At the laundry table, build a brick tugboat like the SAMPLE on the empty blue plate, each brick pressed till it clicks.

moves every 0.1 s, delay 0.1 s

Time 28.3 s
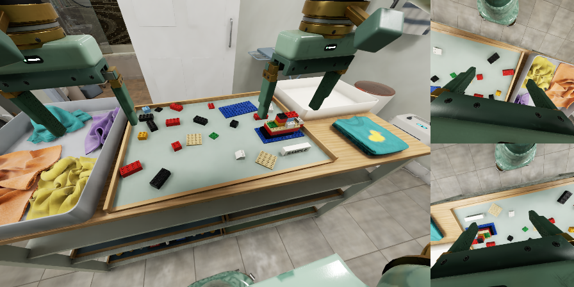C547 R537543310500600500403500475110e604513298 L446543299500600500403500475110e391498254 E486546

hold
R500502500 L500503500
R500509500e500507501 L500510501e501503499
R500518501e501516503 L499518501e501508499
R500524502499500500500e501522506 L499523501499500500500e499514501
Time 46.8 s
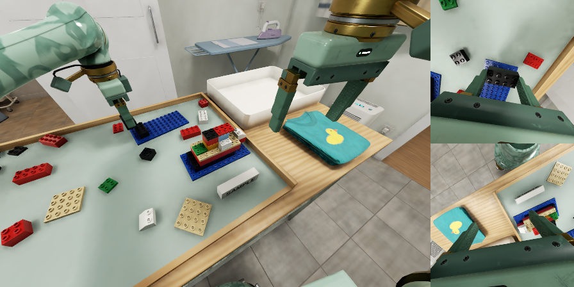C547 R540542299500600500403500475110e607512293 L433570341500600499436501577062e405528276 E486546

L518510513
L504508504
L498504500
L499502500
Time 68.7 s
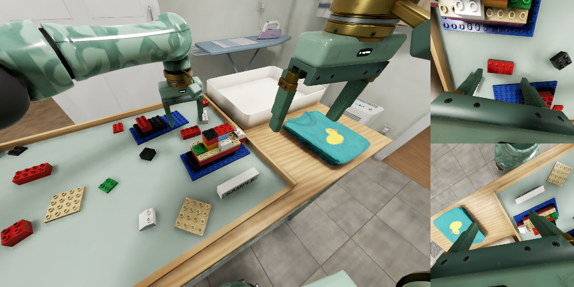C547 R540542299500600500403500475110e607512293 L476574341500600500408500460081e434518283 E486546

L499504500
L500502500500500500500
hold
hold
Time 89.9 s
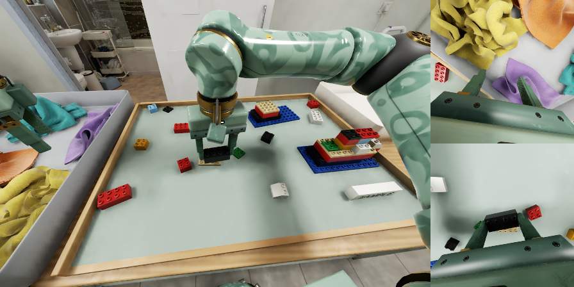C547 R503570307499600499401499484062e572522313 L396563310500600500438500578069e373526244 E486546

R543494543501526499500
R543494543500526499500
R543494543500527499500
R543494543501527499500
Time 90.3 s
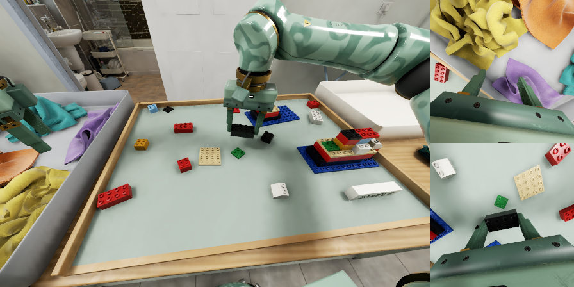C547 R521568326499600499403500524062e589522308 L396563310500600500438500578069e373526244 E486546

R543493543501527499500
R543494542501527499500
R543494543501527499500
R543494543500526499500
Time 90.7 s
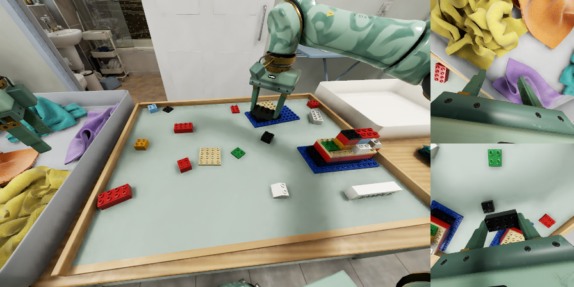C547 R540565345499600499421500561062e597522303 L396563310500600500438500578069e373526244 E486546

R542495543501526499500
R542497542501527499500
R540502540501526499500
R527519527501524499500
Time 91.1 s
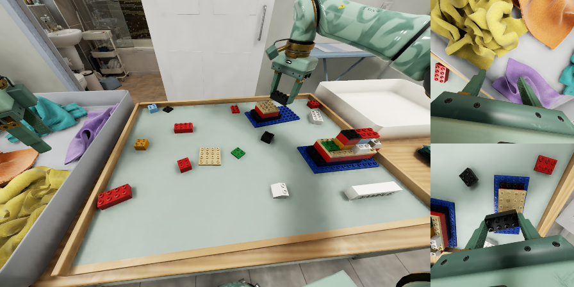C547 R558563364499600499452500588062e597521303 L396563310500600500438500578069e373526244 E486546

R513532513501520499500
R505526505501511499500
R502513501
R500505499
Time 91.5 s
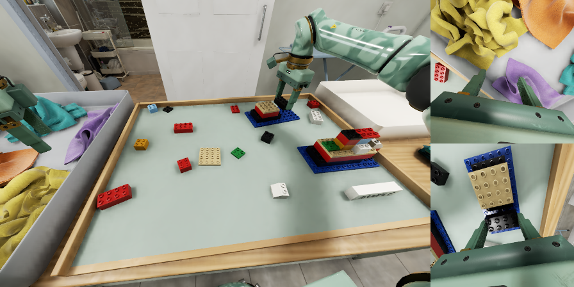C547 R564573369500600500473500596062e596526305 L396563310500600500438500578069e373526244 E486546

R500502499
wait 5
R500499499
hold
R500499499
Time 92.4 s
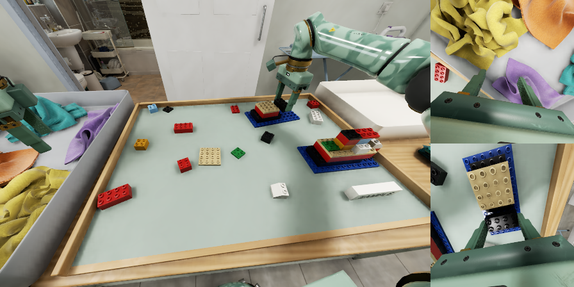C547 R564574369500600500473500596062e597527305 L396563310500600500438500578069e373526244 E486546

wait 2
R501502499500501500500
R502505498
R502507499e503508499
R501507499
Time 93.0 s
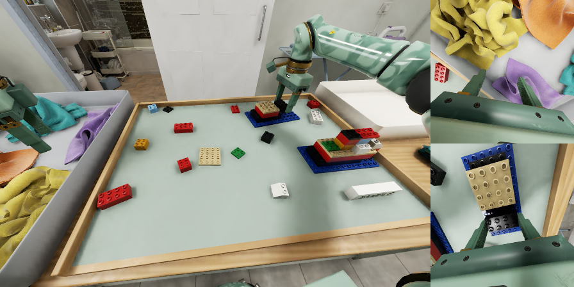C547 R564576369500600500474500597062e597528305 L396563310500600500438500578069e373526244 E486546

R499508499
R498508499
R498506499
R500504499501500501500
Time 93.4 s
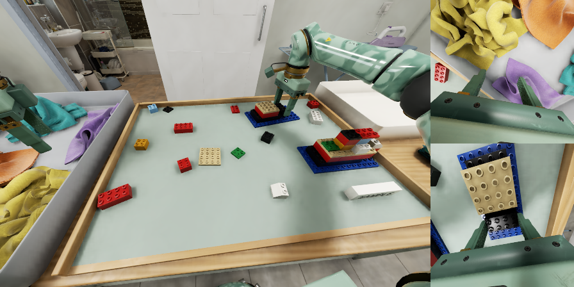C547 R564580369500600500474500597062e598531305 L396563310500600500438500578069e373526244 E486546

R500502499
hold
hold
R500500500
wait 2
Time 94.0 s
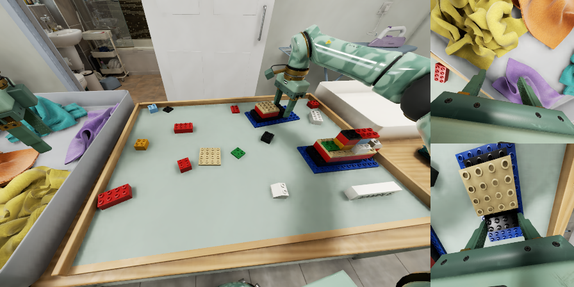C547 R564581369499600501474499597062e598532305 L396563310500600500438500578069e373526244 E486546

R500499499
hold
R500500499
R500503499
R500506500499500500500
R500509500
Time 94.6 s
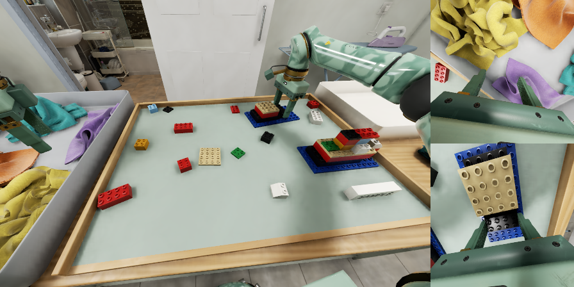C547 R564581369499600501474499597062e598532305 L396563310500600500438500578069e373526244 E486546

R500513500
R500513500499500500500
hold
hold
R500504500
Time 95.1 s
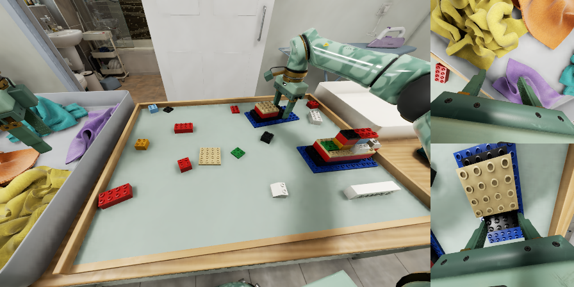C547 R564582369499600500474499597062e598533306 L396563310500600500438500578069e373526244 E486546

R500500499500500500512
R500498499
hold
hold
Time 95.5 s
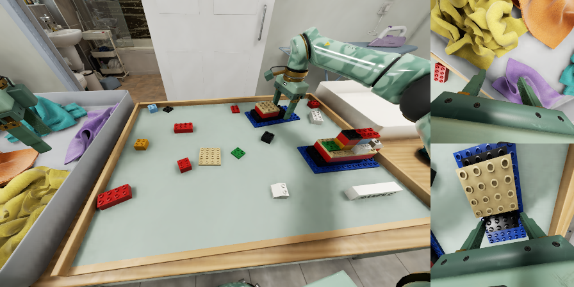C547 R564582369499600500474499596074e598532305 L396563310500600500438500578069e373526244 E486546

R500497500
R500482500
R499465497500499500500
R493460487500492500500
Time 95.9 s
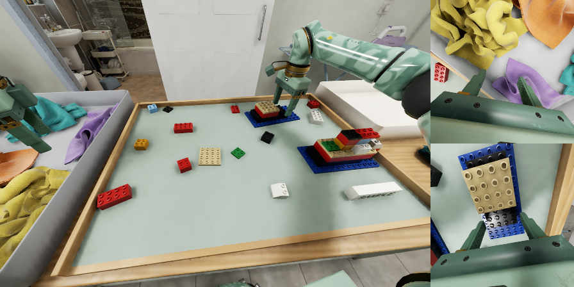C547 R563576369499600500474499596074e598530305 L396563310500600500438500578069e373526244 E486546

R485465475500484499500
R477482462500479499500
R471499452500477500500
R469507448499477501500
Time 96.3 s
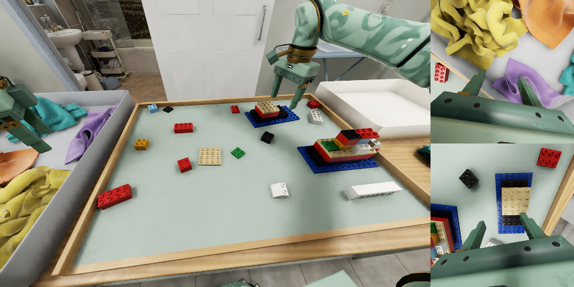C547 R556565356500600501450499587074e601523302 L396563310500600500438500578069e373526244 E486546

R470509449499477500475
R476517459499479500500
R482524471499482501500
R491520484499490501500
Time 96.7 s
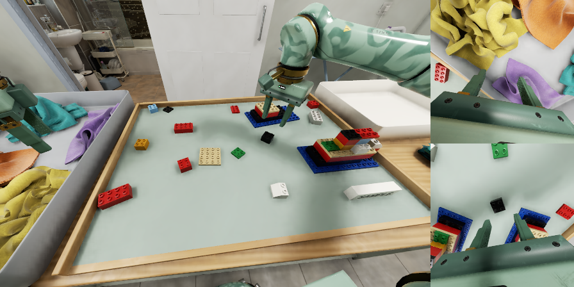C547 R544571337500600501425499566049e605526299 L396563310500600500438500578069e373526244 E486546

R497511494
R500505498500499500500
R500503499
hold
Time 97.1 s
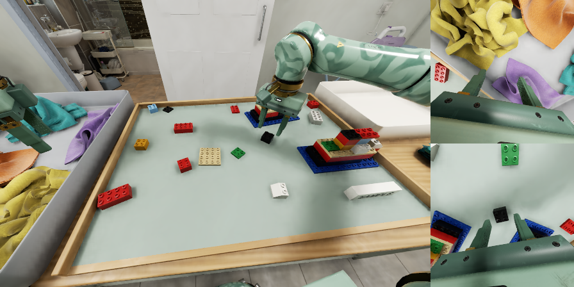C547 R543576334500600501421499561049e606529299 L396563310500600500438500578069e373526244 E486546

hold
hold
R501509498500500500496
R501518497499499500500
R501517498
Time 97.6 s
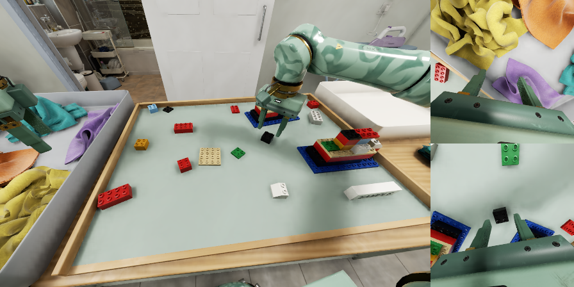C547 R543578334500600501421499561045e606530299 L396563310500600500438500578069e373526244 E486546

R501511500
R501505499
R500502499501500500460
R500500500501500500460
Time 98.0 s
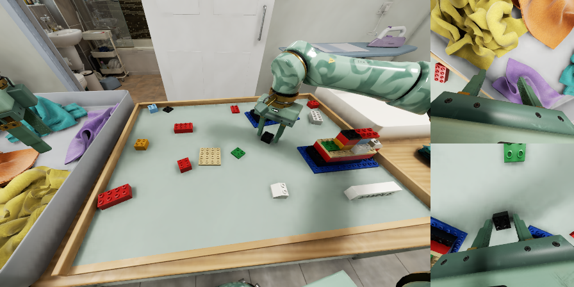C547 R543583334500600499420500561045e606532299 L396563310500600500438500578069e373526244 E486546

R500500500500500500490
R500500500500500500490
R500497499500500500490
R500483499500504501500
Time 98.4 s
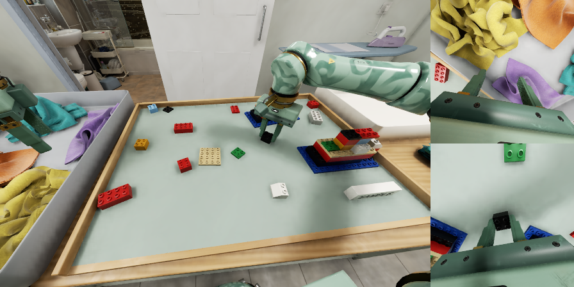C547 R543584334500600500420500561030e606532300 L396563310500600500438500578069e373526244 E486546

R501468501500508501500
R507460509500512500500
R515461518500515499500
R524476530500516500500
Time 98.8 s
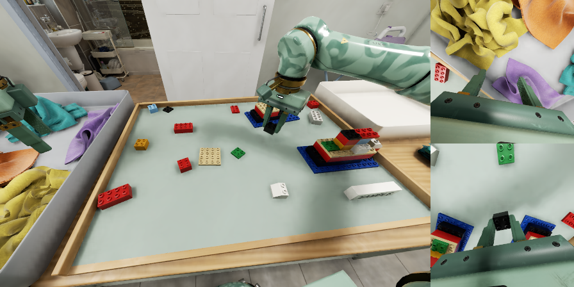C547 R544572336499600500428499569030e606527299 L396563310500600500438500578069e373526244 E486546

R531491539500516500500
R535497543500516499500
R535498544501515499500
R535499543501515499500
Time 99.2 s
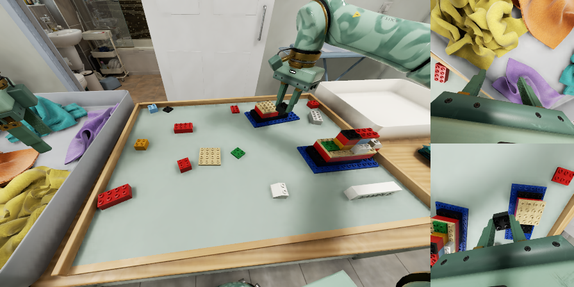C547 R557565351499600499447500585030e605524299 L396563310500600500438500578069e373526244 E486546

R533503541501516499500
R525515531501514499500
R516526519501511499500
R508522508501507499500
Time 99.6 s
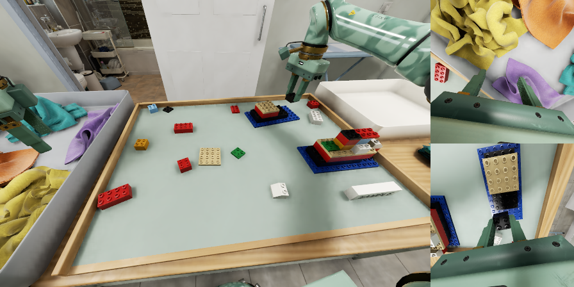C547 R570567368499600499468500595030e599524303 L396563310500600500438500578069e373526244 E486546

R502512502
R500505499501500500500
R500503499
hold
